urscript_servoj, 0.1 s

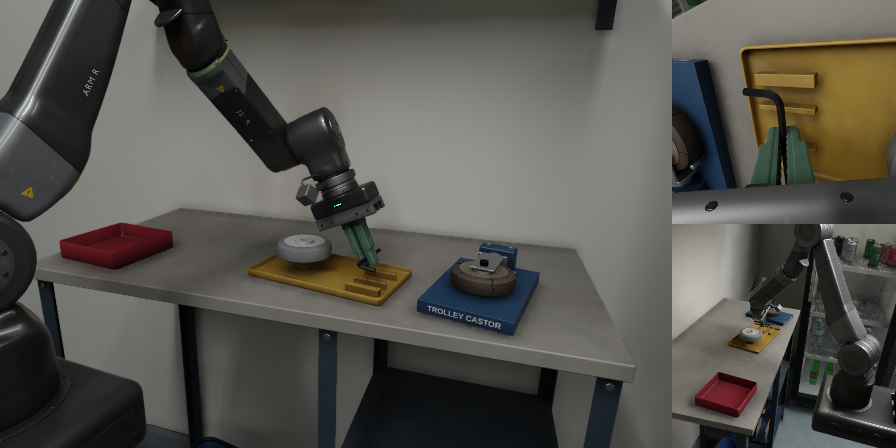R joints 20 40 96 -37 40 13, 505 -307 47, 3 -42 -91, 9 90 -41, 5. Torso joints 432. Base. Camera -221 -540 324, 89 36 -27, 38 -92 2
servoj([0.3461, 0.6954, 1.6684, -0.6434, 0.6930, 0.2267])
rq_move(244)
set_torso([0.432])
set_base([0.000, 0.000, 0.0000])

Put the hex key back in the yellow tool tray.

servoj([0.3468, 0.6975, 1.6692, -0.6450, 0.6907, 0.2289])
rq_move(255)
